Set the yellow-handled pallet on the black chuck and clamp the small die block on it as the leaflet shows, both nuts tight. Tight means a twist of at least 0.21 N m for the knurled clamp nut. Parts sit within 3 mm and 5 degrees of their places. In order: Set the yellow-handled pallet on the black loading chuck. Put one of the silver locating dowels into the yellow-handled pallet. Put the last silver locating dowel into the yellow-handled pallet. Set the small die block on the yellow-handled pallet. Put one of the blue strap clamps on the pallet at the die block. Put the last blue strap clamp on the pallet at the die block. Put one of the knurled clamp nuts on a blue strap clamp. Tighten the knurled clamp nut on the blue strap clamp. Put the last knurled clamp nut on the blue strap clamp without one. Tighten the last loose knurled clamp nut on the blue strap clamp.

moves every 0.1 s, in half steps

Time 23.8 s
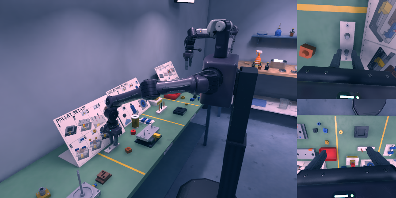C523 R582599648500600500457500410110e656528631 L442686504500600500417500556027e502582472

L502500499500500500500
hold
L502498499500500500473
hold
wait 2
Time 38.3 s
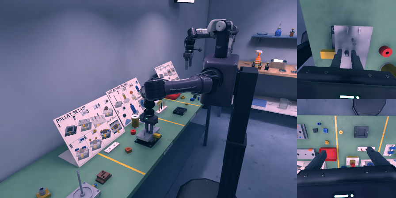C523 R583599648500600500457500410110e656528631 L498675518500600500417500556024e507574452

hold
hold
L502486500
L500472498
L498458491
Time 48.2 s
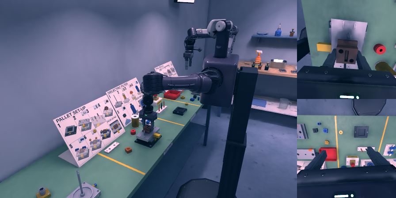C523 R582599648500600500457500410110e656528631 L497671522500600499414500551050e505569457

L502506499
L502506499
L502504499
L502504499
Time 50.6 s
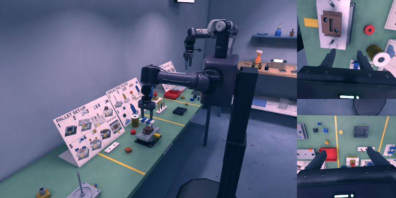C523 R582599648500600500457500410110e655528631 L494662545500600499414501551050e502565475

L490498613501502502500
L490502611
L491508609502500500500e518512614
L492522603e528520615
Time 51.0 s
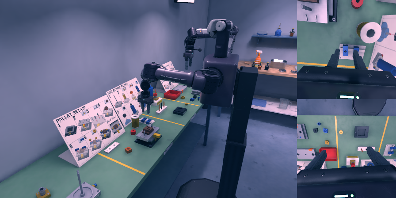C523 R583599648500600500457500410110e656528631 L492664571500600499414500551036e504567500

L490536595
L492550570
L495556544
L497550518
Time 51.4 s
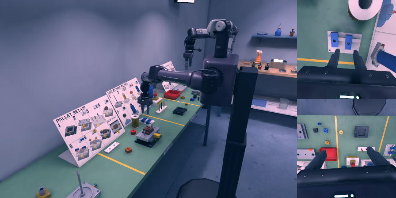C523 R583599648500600500457500410110e656528631 L491675586500600499414501551036e511576519

L498534501
L499516496
hold
hold
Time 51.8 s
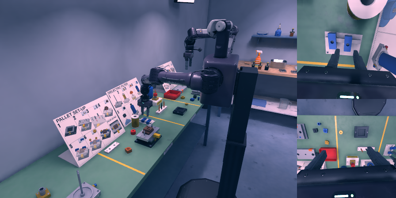C523 R583599648500600500457500410110e656528631 L490678586500600500414500551036e512579521

L500498498
hold
L501500496
L501506496
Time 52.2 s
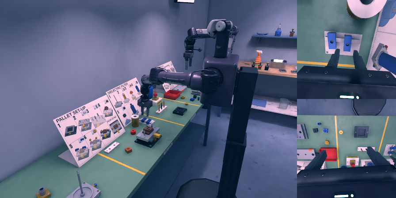C523 R583599648500600500457500410110e656528631 L490679586500600500414500551036e512579521

L499514496
L497524495
L497532497
L499530498
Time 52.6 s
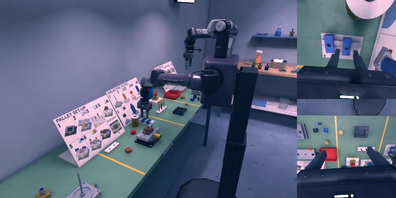C523 R583599648500600500457500410110e656528631 L489685586500600500414500551036e513583522

L501518496
L503508497
hold
hold
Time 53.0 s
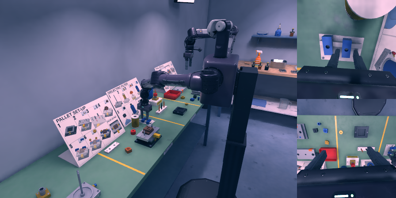C523 R583599648500600500457500410110e656528631 L489687586500600500414500551036e514585523

L501498496502500500473
hold
hold
hold
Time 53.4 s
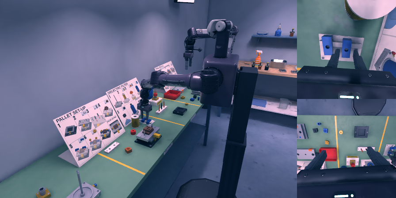C523 R583599648500600500457500410110e656528631 L489687586499600501414499551035e514585522

hold
hold
hold
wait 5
L501496494
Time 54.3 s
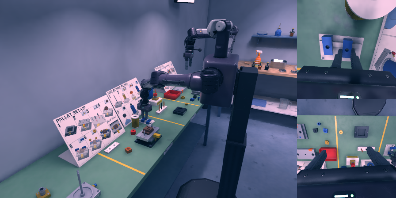C523 R583599648500600500457500410110e656528631 L489687586499600501414499551021e514585522

hold
hold
hold
L503486497
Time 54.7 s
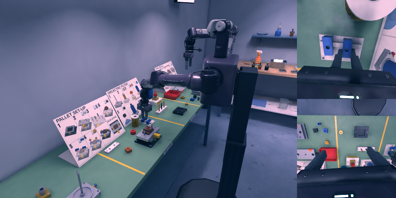C523 R583599648500600500457500410110e656528631 L489686586500600500414499551021e513584522

L503470497
L502446492
L505428487
L509420471e482446466
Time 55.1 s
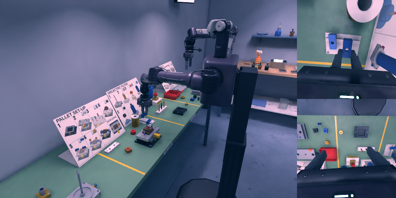C523 R583599648500600500457500410110e656528631 L490674584499600501414499551021e511578518

L514422454e478442451
L519434433
L526452414499500498500
L532472401
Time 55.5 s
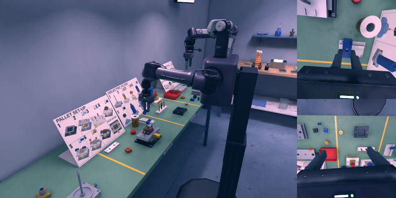C523 R583599648500600500457500410110e656528631 L494661569499600501414499551021e504567501

L534486393e485476405
L534498391e493470405
L534504393e499484409
L531510405e502498420
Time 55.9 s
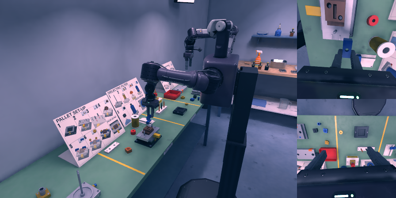C523 R583599648500600500457500410110e656528631 L502661545500600500414500551021e502562479

L525516420
L515520448
L509518473
L505510489
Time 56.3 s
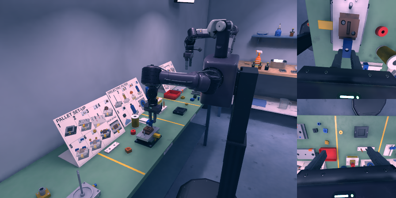C523 R583599648500600500457500410110e656528631 L505665536500600500414500551021e503564469

hold
hold
hold
hold
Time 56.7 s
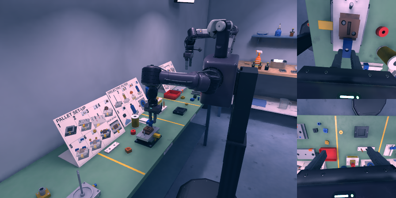C523 R583599648500600500457500410110e656528631 L505665536500600500414500551021e503564469

L502502500
L502506500500500502500
L502508500
L502508499
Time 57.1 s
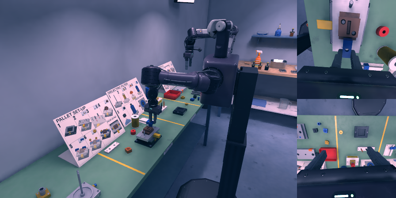C523 R583599648500600500457500410110e656528631 L505667536499600500414500551021e503565470

L503508497
L501508496
L502512499
L502510499
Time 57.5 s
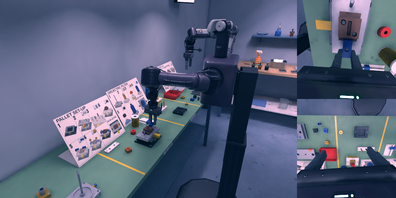C523 R583599648500600500457500410110e656528631 L505669536499600500414500551021e502566470

L500508498
L500508498
L500512498
L500498498
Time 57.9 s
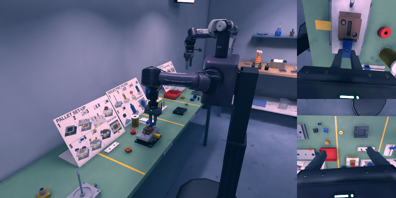C523 R583599648500600500457500410110e656528631 L505670536499600499414499551021e502566471

hold
hold
hold
hold
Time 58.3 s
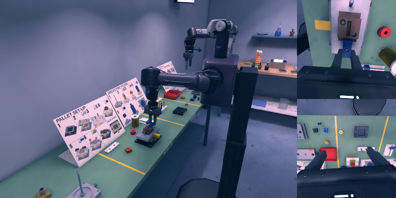C523 R583599648500600500457500410110e656528631 L505669536499600500414500551021e502566470

hold
L502500499
L502502499
L502504499
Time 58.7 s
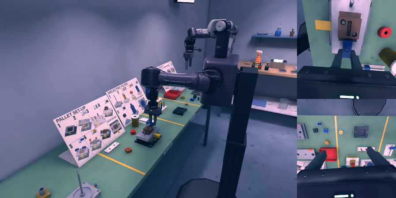C523 R583599648500600500457500410110e656528631 L505670536499600499414500551021e502566471

hold
L502506499
hold
L502504499
hold
L504504499
L503504497
L501504496
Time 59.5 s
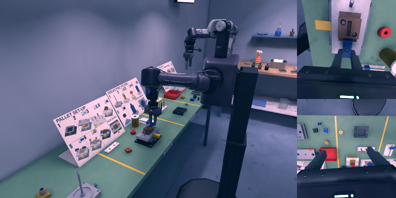C523 R583599648500600500457500410110e655528631 L505670536499600499414500551021e502566471

hold
L500504498
L500506500
hold
L500504500
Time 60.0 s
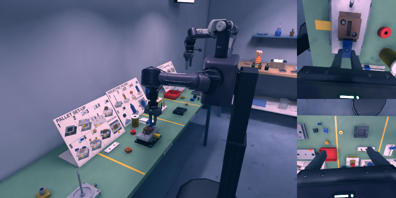C523 R583599648500600500457500410110e655528631 L505670536499600499414500551021e502566471

L501504502
hold
L504504501
L506504501
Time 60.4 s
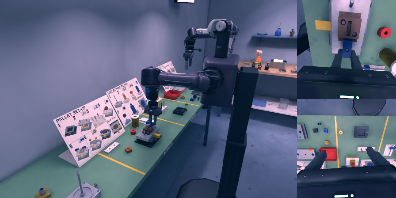C523 R583599648500600500457500410110e655528631 L505670536499600499414500551021e502567471

hold
L506504500
L509504498
hold
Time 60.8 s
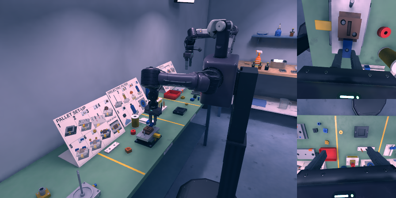C523 R582599648500600500457500410110e656528631 L505670536498600499414499551021e502566471

L507504496
L505504495
hold
L504506493
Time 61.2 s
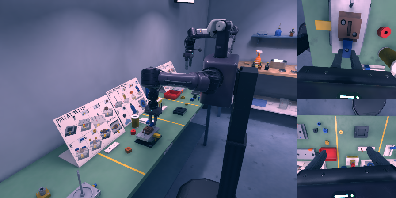C523 R583599648500600500457500410110e656528631 L505670536499600499414499551021e502567470

L501506494
L500506494
hold
L497506495
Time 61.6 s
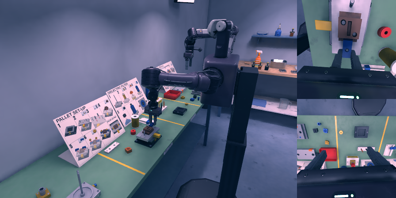C523 R583599648500600500457500410110e656528631 L505670536499600500414500551021e502567470

L495506495
L495506497
L496504499
L498504501
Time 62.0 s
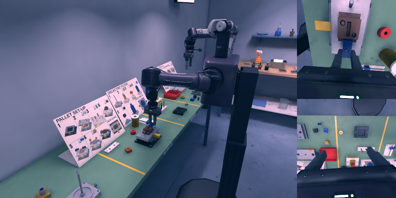C523 R583599648500600500457500410110e655528631 L504670536500600499414500551021e502567470

L500506502
L499504504
L500504506
L502504507
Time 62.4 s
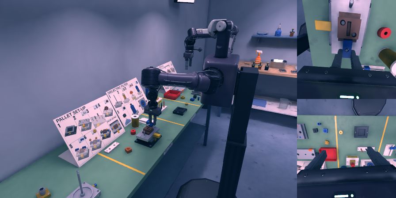C523 R583599648500600500457500410110e655528631 L504670536499600498414500551021e502567471

L504504507
L504504507
L508504508
hold
